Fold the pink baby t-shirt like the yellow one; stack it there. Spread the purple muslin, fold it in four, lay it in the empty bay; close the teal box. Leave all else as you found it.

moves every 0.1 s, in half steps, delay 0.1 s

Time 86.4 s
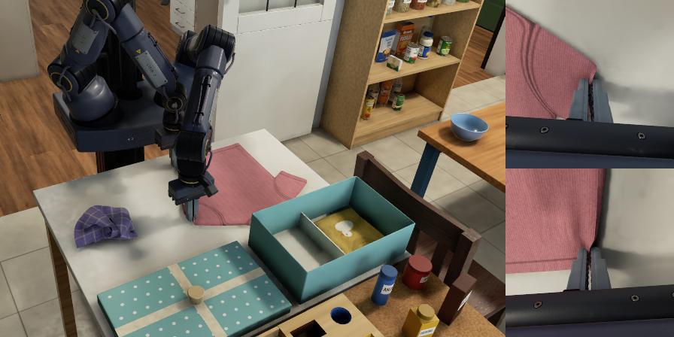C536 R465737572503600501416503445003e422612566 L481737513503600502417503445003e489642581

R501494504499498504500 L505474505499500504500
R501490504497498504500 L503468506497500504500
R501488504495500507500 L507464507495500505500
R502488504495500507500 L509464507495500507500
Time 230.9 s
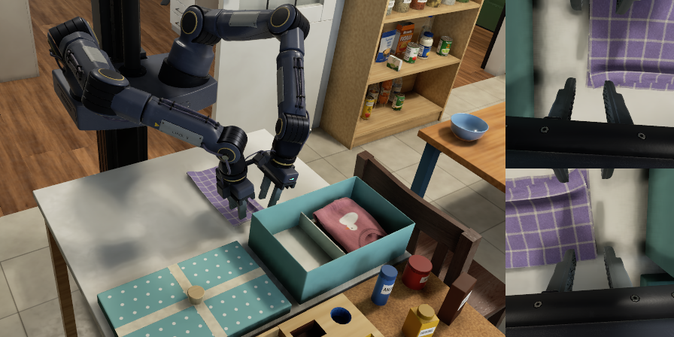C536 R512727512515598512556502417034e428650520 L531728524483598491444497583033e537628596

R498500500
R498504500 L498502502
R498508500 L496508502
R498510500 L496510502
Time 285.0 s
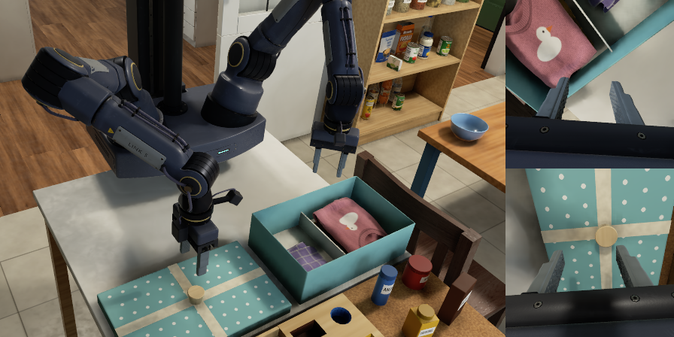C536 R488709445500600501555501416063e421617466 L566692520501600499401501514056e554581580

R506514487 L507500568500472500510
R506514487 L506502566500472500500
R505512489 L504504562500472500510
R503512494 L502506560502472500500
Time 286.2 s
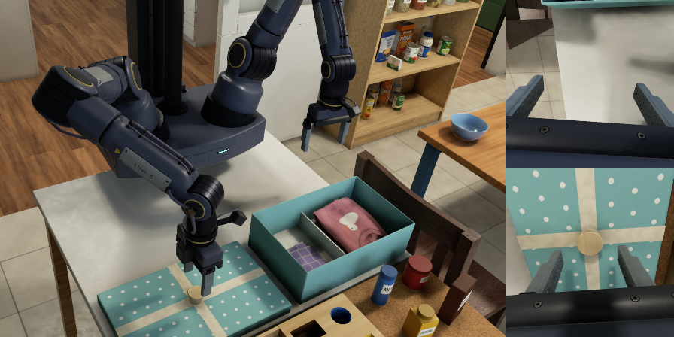C536 R490717440500600500556500417066e424623463 L567696552500600500413500451110e547576598

R498500502500500500500
hold
hold
hold
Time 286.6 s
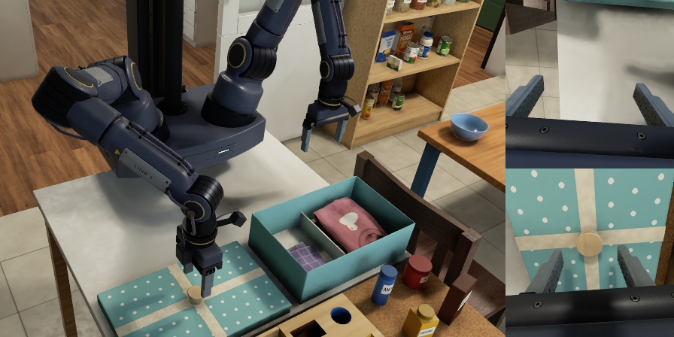C536 R490718440500600500556500417066e424623463 L567696553500600500415500447110e547576598

hold
R500510500500500500497
R500522500
R498530500e503522492
R498532500e503526490
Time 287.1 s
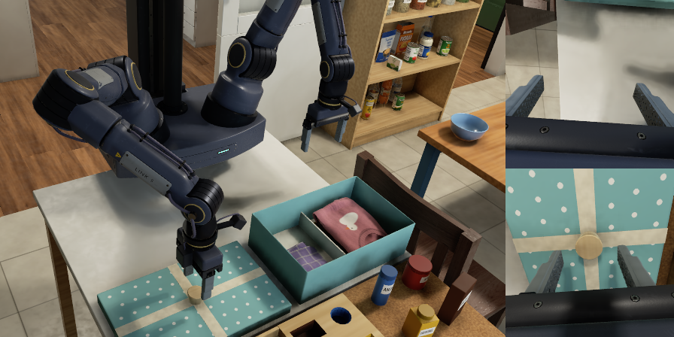C536 R491721440500600500556500417066e425626462 L567696553500600500415500447110e547576598

R498534500500500500493
R498532500500500500492
R498526502
R500518502
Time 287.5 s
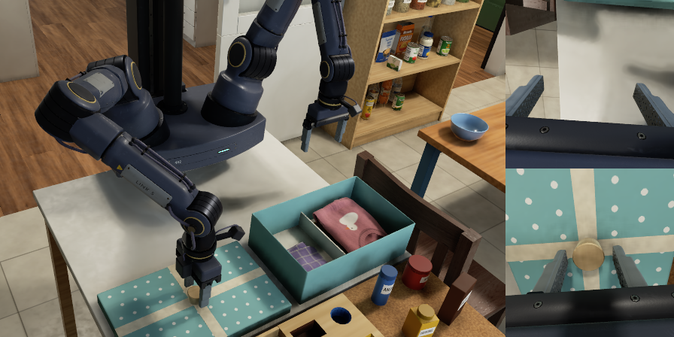C536 R490728439500600500556501417055e426630460 L567696553500600500415500447110e547576598

R500510502
hold
hold
R498498502498500500487
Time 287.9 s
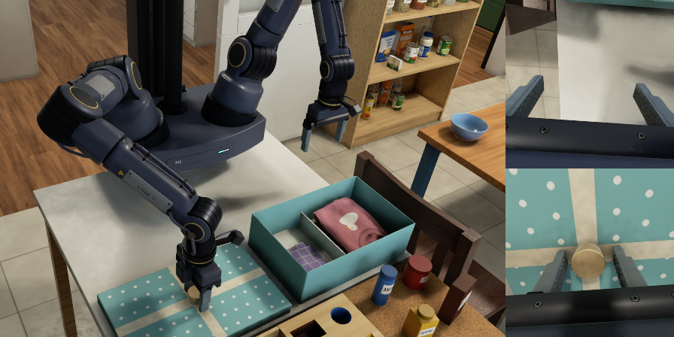C536 R490730439500600500556500417055e427631460 L567696553500600500415500447110e547576598

hold
hold
hold
hold
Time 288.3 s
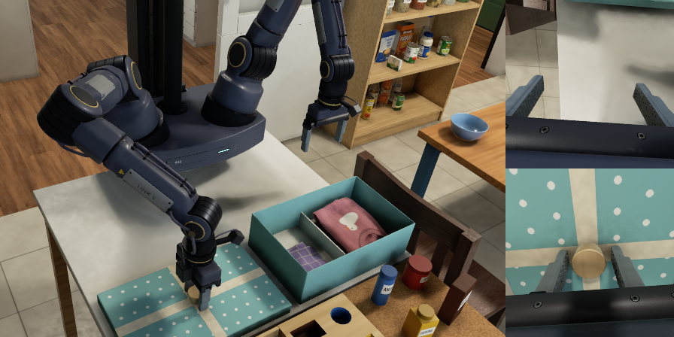C536 R490730439500600500556500417042e427631460 L567696553500600500415500447110e547576598

hold
R500498500500500500478
hold
hold
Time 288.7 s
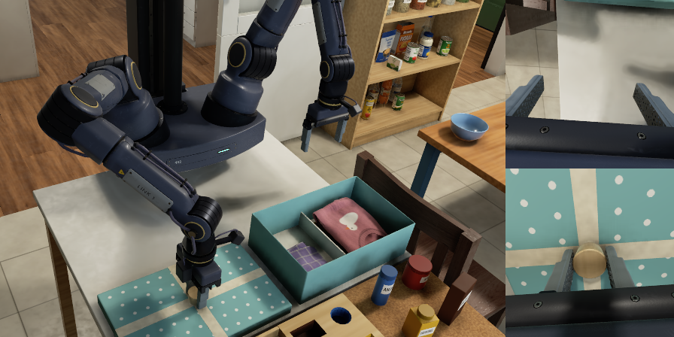C536 R490730439500600500556500417036e427631460 L567696553500600500415500447110e547576598

R498498502
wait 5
R498498500
hold
hold
hold
R498488502
R498478502
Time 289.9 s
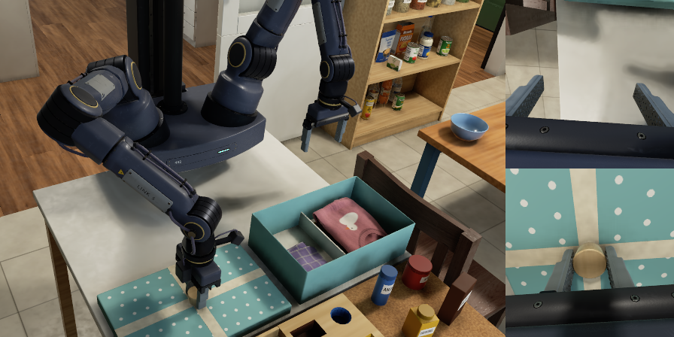C536 R490730439500600500556500417036e426630460 L567696553500600500415500447110e547576598

R500470502
R500464502
R500456502
R502454504
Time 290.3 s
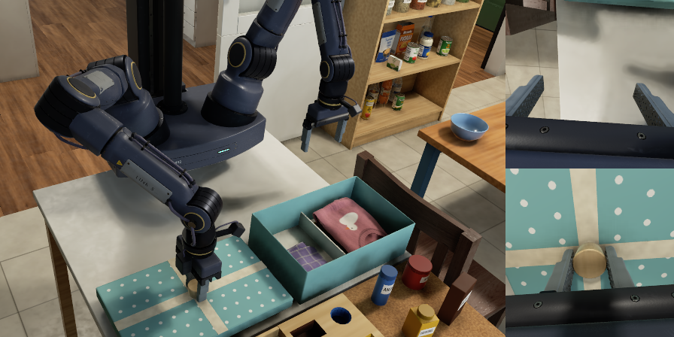C536 R490722439500600500556500417036e425626462 L567696553500600500415500447110e547576598

R502452504
R502450504e491484507
R502450504e491484507
R502454504
